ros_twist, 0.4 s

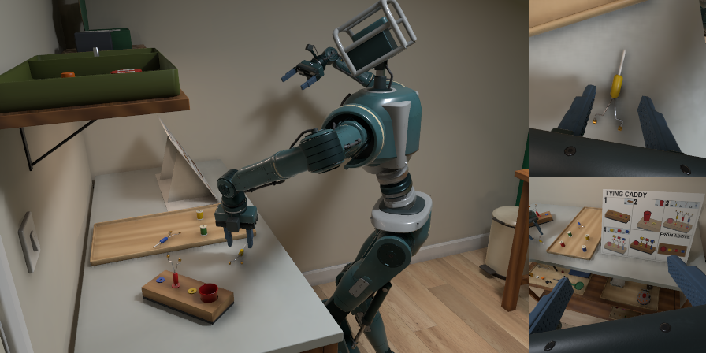R 447 -269 1235, 43 80 -42, 90 -41 16, 110. L 299 448 898, 7 -22 -97, -96 -27 -1, 50. Base. Camera -316 1412 1536, 45 -82 -36, -88 -46 -4

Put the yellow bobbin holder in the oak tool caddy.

right_twist: {linear: {x: 0.000, y: 0.000, z: 0.000}, angular: {x: 0.00, y: 0.00, z: 0.00}}
right_gripper: {position: 0.110}
left_twist: {linear: {x: -0.008, y: 0.023, z: 0.020}, angular: {x: -0.63, y: -0.16, z: -0.01}}
left_gripper: {position: 0.050}
cmd_vel: {linear: {x: 0.000, y: 0.000}, angular: {z: 0.000}}
